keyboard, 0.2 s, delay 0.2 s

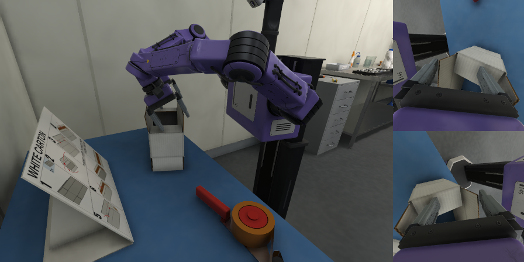R -118 269 916, 46 89 7, 87 -46 15, 94. L -78 269 671, 46 89 8, -87 46 -15, 94. Base. Camera 473, 1 42 91, 100 -1 0

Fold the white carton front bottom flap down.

R> a2 f4 L> a3 f5
